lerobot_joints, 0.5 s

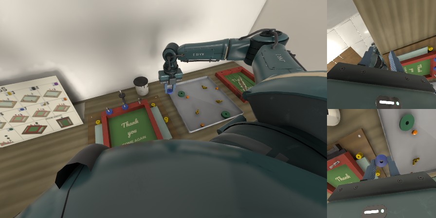R joints 87 57 -99 99 -94 79 -120, 466 -301 937, 0 -1 -100, -31 -95 1, 33. L joints 88 87 -83 129 -86 95 -92, 318 351 1037, -1 1 -100, 71 -71 -1, 45. Torso joints 445. Base. Head -31 53. Camera 93 -38 1364, 52 -31 -80, -51 -86 0
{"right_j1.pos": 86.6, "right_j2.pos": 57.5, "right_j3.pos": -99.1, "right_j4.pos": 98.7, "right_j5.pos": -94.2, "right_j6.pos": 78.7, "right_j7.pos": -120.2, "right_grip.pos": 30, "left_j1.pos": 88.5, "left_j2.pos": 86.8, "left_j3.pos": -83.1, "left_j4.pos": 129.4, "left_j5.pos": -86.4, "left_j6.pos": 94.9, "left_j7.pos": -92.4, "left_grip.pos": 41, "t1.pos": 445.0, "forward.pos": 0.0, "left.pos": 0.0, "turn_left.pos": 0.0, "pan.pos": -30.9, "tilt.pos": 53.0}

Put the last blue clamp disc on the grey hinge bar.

{"right_j1.pos": 88.1, "right_j2.pos": 36.7, "right_j3.pos": -95.5, "right_j4.pos": 88.1, "right_j5.pos": -91.8, "right_j6.pos": 83.4, "right_j7.pos": -118.2, "right_grip.pos": 0, "left_j1.pos": 88.5, "left_j2.pos": 86.9, "left_j3.pos": -83.1, "left_j4.pos": 129.4, "left_j5.pos": -86.4, "left_j6.pos": 94.8, "left_j7.pos": -92.4, "left_grip.pos": 41, "t1.pos": 445.0, "forward.pos": 0.0, "left.pos": 0.1, "turn_left.pos": 0.0, "pan.pos": -30.9, "tilt.pos": 53.0}
